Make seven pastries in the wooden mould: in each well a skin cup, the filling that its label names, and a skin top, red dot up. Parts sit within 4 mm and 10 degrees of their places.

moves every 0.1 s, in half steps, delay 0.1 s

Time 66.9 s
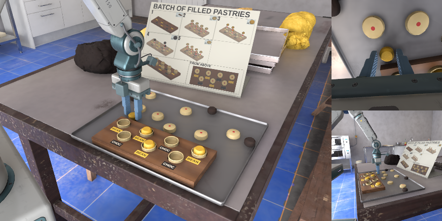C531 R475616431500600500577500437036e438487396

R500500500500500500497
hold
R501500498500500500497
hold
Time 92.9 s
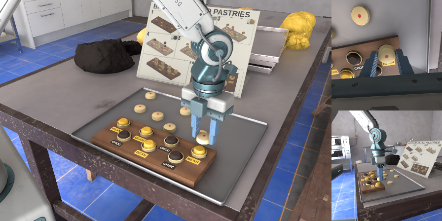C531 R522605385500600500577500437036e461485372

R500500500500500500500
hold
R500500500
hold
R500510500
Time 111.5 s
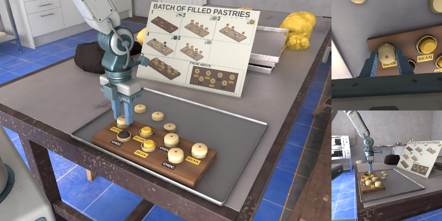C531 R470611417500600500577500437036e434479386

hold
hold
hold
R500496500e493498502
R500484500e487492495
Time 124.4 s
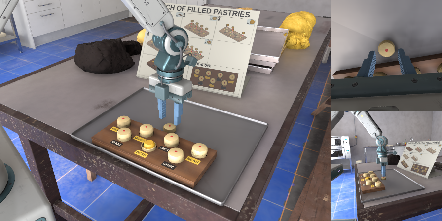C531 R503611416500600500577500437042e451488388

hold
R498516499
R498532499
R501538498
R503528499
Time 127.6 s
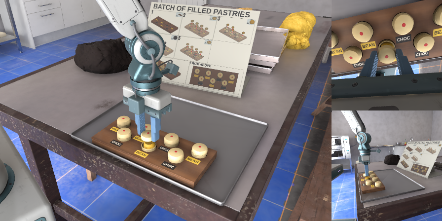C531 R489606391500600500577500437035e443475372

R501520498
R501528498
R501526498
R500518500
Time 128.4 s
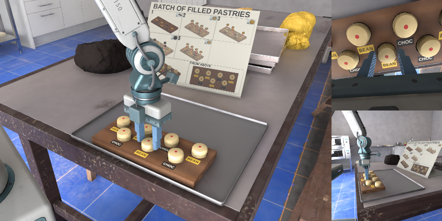C531 R489611391500600500577500437042e446478374

hold
R500490500
R500476500
R500458500
R500442500
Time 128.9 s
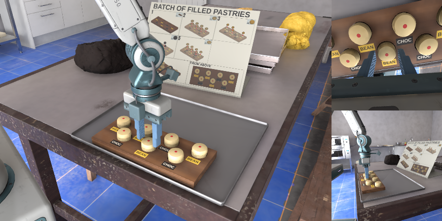C531 R489608391500600500577500437042e445477374

R500426500500500500540
R497416497500500500540
R495410496500500500540
R495410496500500500529
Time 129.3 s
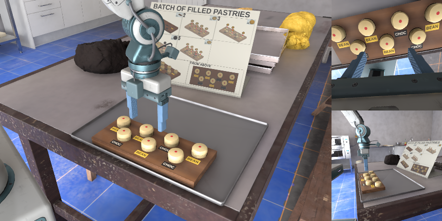C531 R489593390500600500577500437091e436471367

R497418497
R497432497
R498454499
hold
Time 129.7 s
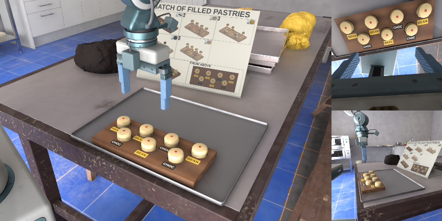C531 R488578390500600500577500437110e427466357

R500496500
hold
hold
hold
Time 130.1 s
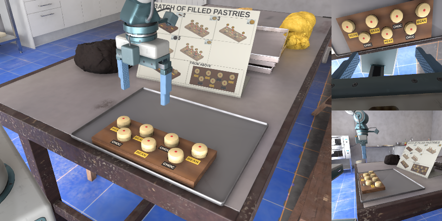C531 R488576390500600500577500437110e426466356

hold
hold
hold
hold
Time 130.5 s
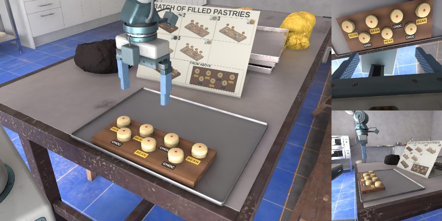C531 R488576390500600500577500437110e426466356

hold
hold
hold
hold
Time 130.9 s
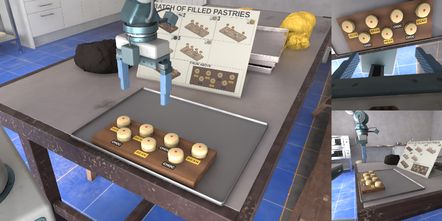C531 R488576390500600500577500437110e426466356

done
